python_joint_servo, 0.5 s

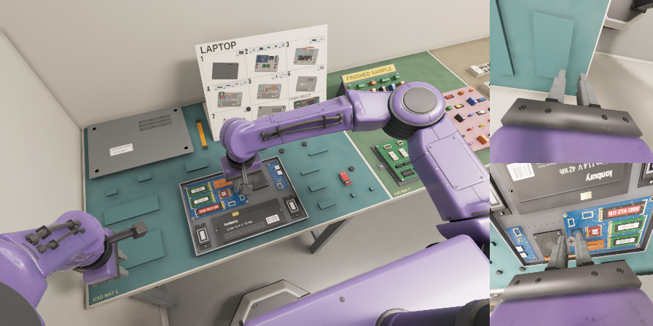R joints 104 7 73 89 -49 -90 104, 454 56 59, 0 -1 -100, -1 100 -1, 19. L joints 170 13 -27 135 -5 -35 81, 329 391 73, 0 0 -100, -100 0 0, 25. Torso joints 723. Base. Camera 123 174 712, 50 -19 -84, -33 -95 2
right.servo_j([1.808, 0.125, 1.268, 1.545, -0.856, -1.573, 1.809])
right.gripper.move(0.019)
left.servo_j([2.959, 0.224, -0.471, 2.360, -0.079, -0.607, 1.420])
left.gripper.move(0.025)
torso.move(0.723)
base.move(0.000, 0.000, 0.000)

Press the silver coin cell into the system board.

right.servo_j([1.779, 0.080, 1.248, 1.494, -0.888, -1.533, 1.790])
right.gripper.move(0.015)
left.servo_j([2.960, 0.225, -0.472, 2.359, -0.079, -0.608, 1.419])
